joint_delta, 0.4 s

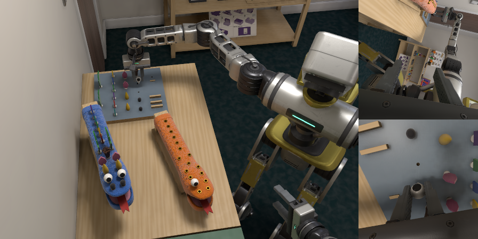R joints 92 117 -96 72 -90 86 -94, 122 -713 74, 0 0 -100, 76 -66 0, 22. L joints 67 53 -69 109 146 -68 14, 328 57 202, -44 -84 -31, -15 -27 95, 56. Torso joints 356. Base. Camera 887 134 1107, -51 -41 -76, -63 78 1

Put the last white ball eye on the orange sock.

R503545564727493568664478 L499500499500499500499500 T501 B500500500
